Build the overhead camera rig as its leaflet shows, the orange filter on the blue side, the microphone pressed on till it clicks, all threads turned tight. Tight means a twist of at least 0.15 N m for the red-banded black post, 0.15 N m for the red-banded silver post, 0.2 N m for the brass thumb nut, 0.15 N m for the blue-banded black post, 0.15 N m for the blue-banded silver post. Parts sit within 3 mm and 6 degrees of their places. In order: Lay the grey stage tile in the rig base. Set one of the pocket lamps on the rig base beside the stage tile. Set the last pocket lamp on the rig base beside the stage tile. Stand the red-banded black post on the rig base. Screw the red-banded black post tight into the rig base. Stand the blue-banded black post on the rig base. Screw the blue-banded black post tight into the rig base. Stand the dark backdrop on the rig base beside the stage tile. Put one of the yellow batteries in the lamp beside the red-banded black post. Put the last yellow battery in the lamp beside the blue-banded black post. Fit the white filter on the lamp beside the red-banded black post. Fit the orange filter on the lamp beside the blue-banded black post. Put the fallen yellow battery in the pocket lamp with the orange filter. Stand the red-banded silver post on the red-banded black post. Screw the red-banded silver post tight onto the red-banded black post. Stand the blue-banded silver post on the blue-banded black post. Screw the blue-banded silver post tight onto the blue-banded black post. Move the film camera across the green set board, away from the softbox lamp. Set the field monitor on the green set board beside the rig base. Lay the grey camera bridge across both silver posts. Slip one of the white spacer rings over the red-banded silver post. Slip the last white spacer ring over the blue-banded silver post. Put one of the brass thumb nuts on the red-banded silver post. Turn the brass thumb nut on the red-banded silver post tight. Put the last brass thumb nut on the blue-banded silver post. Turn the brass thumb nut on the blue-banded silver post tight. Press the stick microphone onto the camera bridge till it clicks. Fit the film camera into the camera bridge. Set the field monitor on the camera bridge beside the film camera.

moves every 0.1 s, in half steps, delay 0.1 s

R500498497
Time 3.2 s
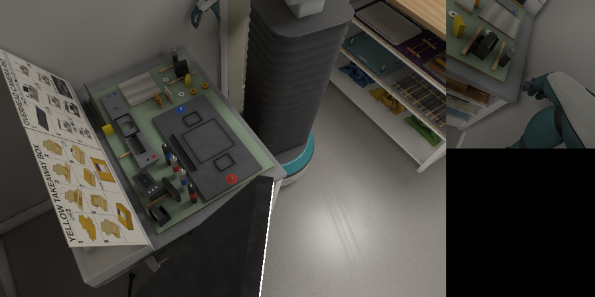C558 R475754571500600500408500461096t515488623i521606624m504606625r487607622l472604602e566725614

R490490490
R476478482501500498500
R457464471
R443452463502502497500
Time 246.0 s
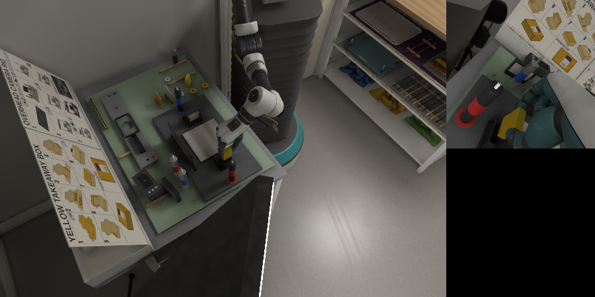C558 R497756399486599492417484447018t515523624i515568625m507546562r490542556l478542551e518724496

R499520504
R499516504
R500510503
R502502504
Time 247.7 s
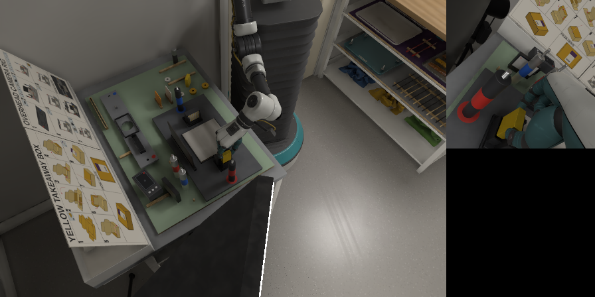C558 R497761400486599494417485447018t516523624i515568625m507546562r490543556l478542551e517724497

R502496504500498500500
R502498504
R500502503502500501500
R502504501
R502506501500500500500
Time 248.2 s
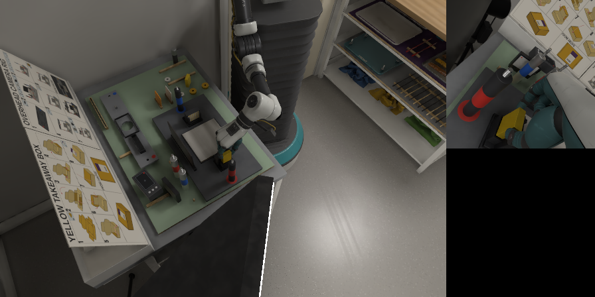C558 R497762400485599494417485446018t517523624i515568625m507546562r490543556l478542551e517724497

R502506501
R500508503
R500508503
R502508504
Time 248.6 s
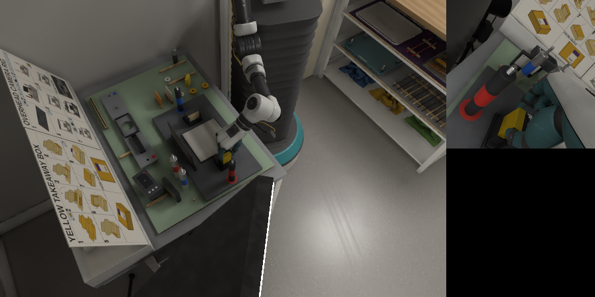C558 R497764400486599494417485446018t517523624i515568625m507546562r490543556l478542551e517724497

R500506503
R502506501
R502508501
R503508502t501522494i503480494
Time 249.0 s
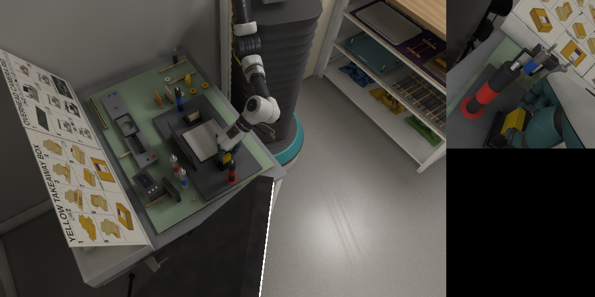C558 R497766400486599494417485446018t517523624i515568625m507546562r490543556l478542551e517725497

R502508504
R500504503
hold
hold
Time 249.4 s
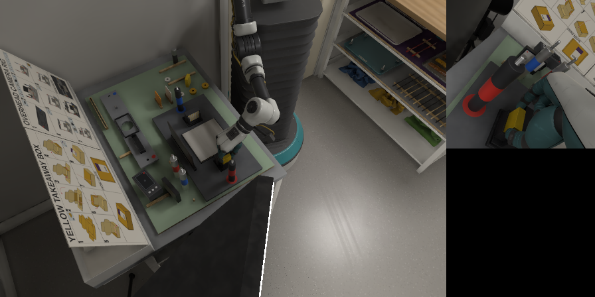C558 R497768400486599494417485446018t516523624i516568625m507546562r490543556l478542551e517725497

hold
Rt501511498i501490498
Rt501500500i500499500
Rt500498500i500502500
Rt500496500i500504500
Rt499495500i500507500m500499503r500499502l500499501
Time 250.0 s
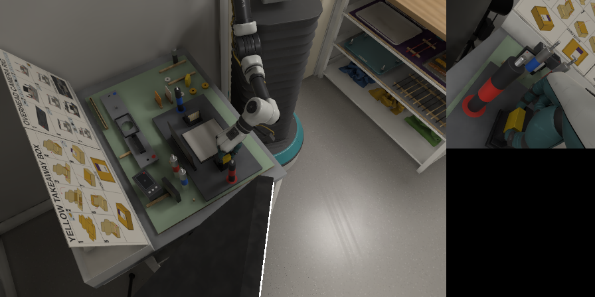C558 R497768400486599494417485446021t516521625i516569626m507546562r490543556l478542551e517725497

Rm500498507r500496503l501498505
Rt499498500i499503500m500498507r500499505l500499503
Rm500499507r500499503l501498503
Rm500500505r500500506l501498503
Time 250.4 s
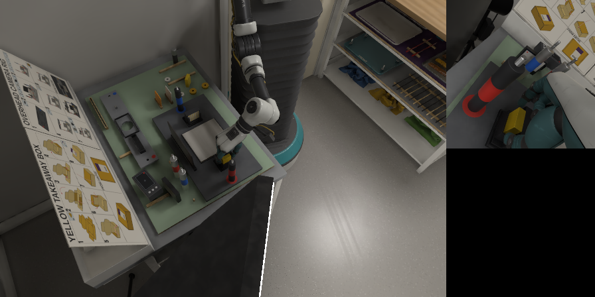C558 R497768400486599494417485446028t515517625i516576626m507543569r490540559l478540555e517725497

hold
Rr500500504
Rl500500501
Rm500500501l500500501
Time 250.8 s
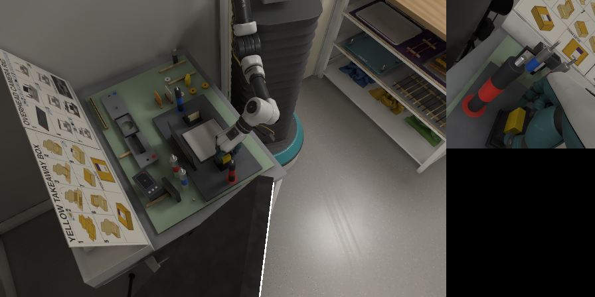C558 R497768400486599494417485446028t515517625i515576626m507543574r490540565l479538558e517725497

R503494502t500496500i500505500
R503472502l500501501
R501450506500498500500
R492448514502486501500
R484464528506474502500
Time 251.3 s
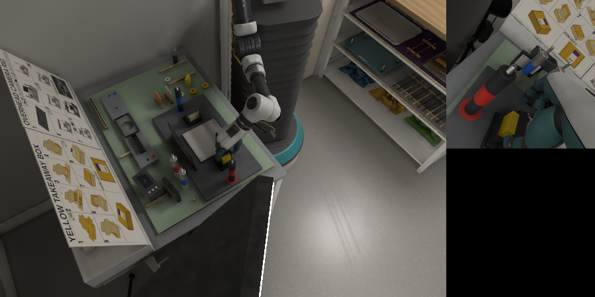C558 R497762400486599494418485445034t515513625i515581626m507543574r490540566l478539559e517725497

R478482536508464503500
R477490538507462500500
R477496538507462500500
R479496535506464502500
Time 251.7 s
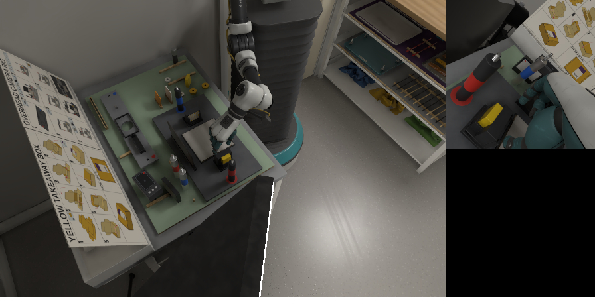C558 R492760407486599495434487426034t515513625i515581626m507543574r490540566l478539559e511730505

R485496531506468502500
R489496524504476501500
R495496514502486501500
hold
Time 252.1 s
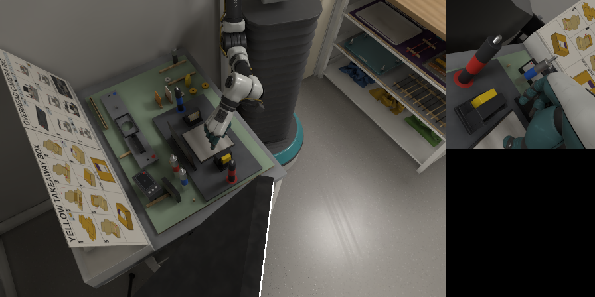C558 R489759413486599496450490414034t515513625i515581626m507543574r490540566l478539559e504733513

hold
hold
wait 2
B500504494
B500511482
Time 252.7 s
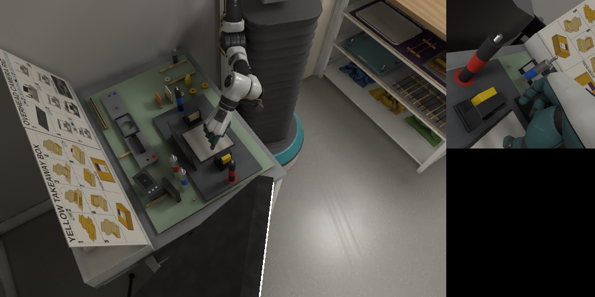C558 R489759413486599496451489413034t515513625i515581626m507543574r490540566l478539559e503733514

B501520469
B501528456
B502536445
B502542436
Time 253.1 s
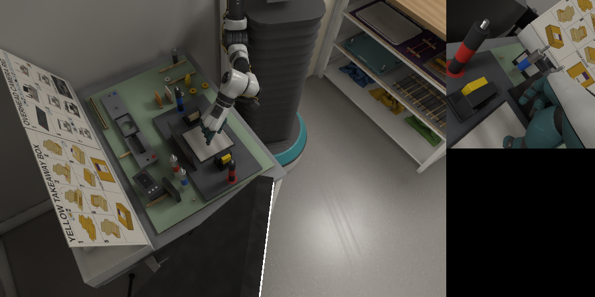C558 R484760419486599497444490418034t515513625i515581626m507543574r490540566l478539559e508733518

B503546429
B503549422
B504551419
B504552418
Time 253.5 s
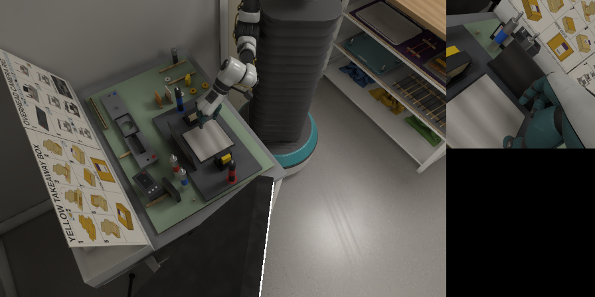C558 R478759437485599500429489430034t515513625i515581626m507543574r490540566l478539559e520733529

B504552419
B503549423
B503546429
B502540437
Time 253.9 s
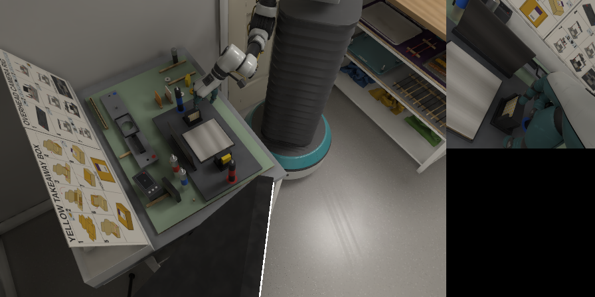C558 R475759458485599503415489448034t515513625i515581626m507543574r490540566l478539559e536733539

B502534447
B501526458
B501519470
B500510484
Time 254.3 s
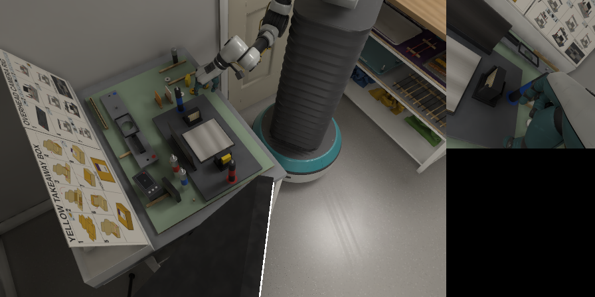C558 R475759472486599506408489462034t515513625i515581626m507543574r490540566l478539559e548733543

hold
hold
hold
hold
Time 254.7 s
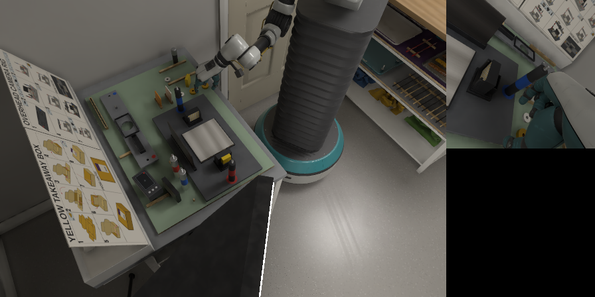C558 R475759475486599506407489465034t515513625i515581626m507543574r490540566l478539559e550733544

hold
hold
hold
hold
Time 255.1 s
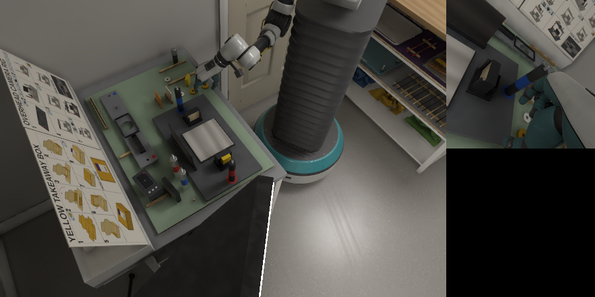C558 R475759475486599506407489465034t515513625i515581626m507543574r490540566l478539559e551733543

hold
R496498509502492501500
R490500520504482501500
R481504533506472502500
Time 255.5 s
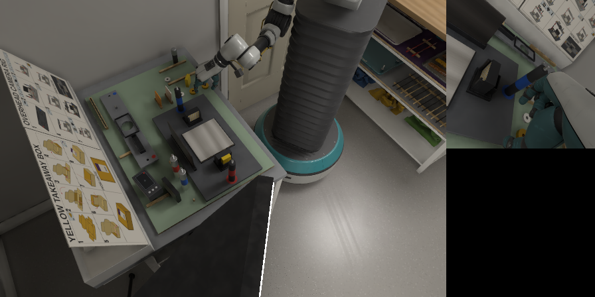C558 R475759475486599506408489463034t515513625i515581626m507543574r490540566l478539559e550734544

R476504539506466502500
R472504544506462502500
R472502544506460502500
R472504544508460503500
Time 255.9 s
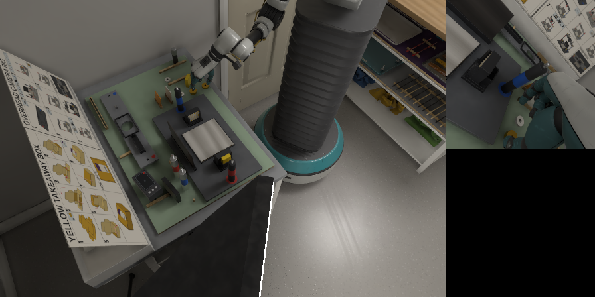C558 R470761483484598507418490443034t515513625i515581626m507543574r490540566l478539559e543733557

R472504544509460502500
R472504544509460502500
R471504543508460503500
R471504543506460502500
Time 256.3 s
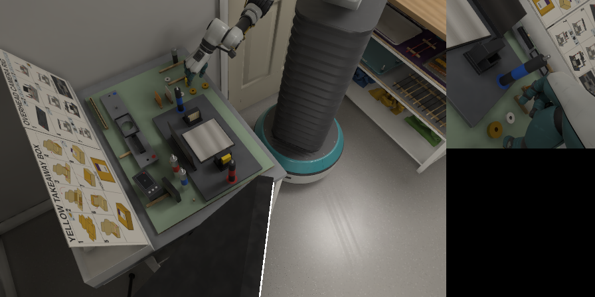C558 R463762492480598508437494422034t515513625i515581626m507543574r490540566l478539559e532728573

R472504544506462502500
R472504544507462500500
R475506541509464502500
R477504535506468502500
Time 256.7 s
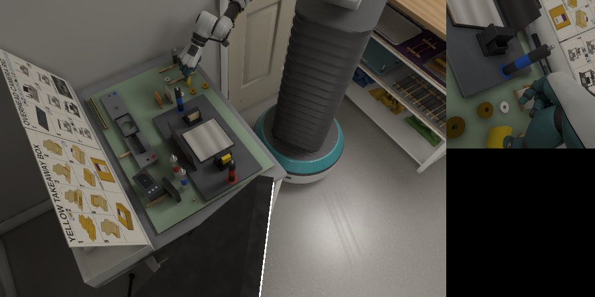C558 R457764501477597507461497408034t515513625i515581626m507543574r490540566l478539559e520718587

R484502525504476501500
R491498516502486501500
hold
hold
